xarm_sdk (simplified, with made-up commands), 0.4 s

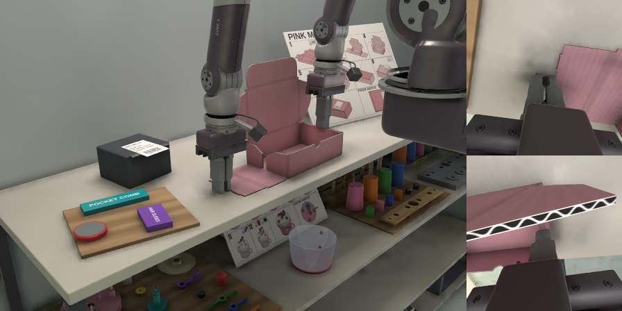R 437 -84 72, 0 7 -100, 2 -100 -7, 0. L 433 255 13, 1 5 -100, 1 -100 -5, 8. Base. Camera -221 797 404, 70 -62 -36, -67 -74 -3
right.set_servo_cartesian([436.6, -84.0, 72.5, -176.0, 0.0, 1.4])
right.set_gripper_position(0)
left.set_servo_cartesian([432.6, 254.5, 12.6, -177.4, -0.5, 0.6])
left.set_gripper_position(72)
base.move(0.0, 0.0, 0.0)

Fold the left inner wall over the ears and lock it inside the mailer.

right.set_servo_cartesian([436.5, -84.8, 64.1, -176.1, 0.2, 1.4])
left.set_servo_cartesian([437.0, 254.4, 11.9, -177.3, -0.3, 0.5])
left.set_gripper_position(81)
base.move(0.0, -0.1, 0.0)
